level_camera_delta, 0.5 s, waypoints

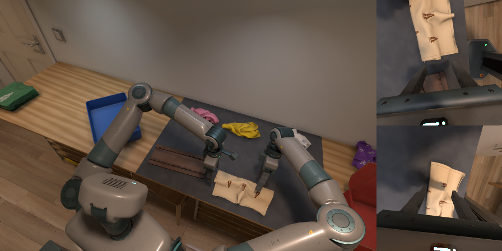R 356 846 430, -11 96 -26, -38 -29 -88, 75. L 146 845 470, 10 99 -3, -40 2 -92, 75. Base. Camera 1820, 3 74 67, 100 -3 0

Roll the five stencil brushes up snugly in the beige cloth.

R526506471520500491510 L531508502502499508510
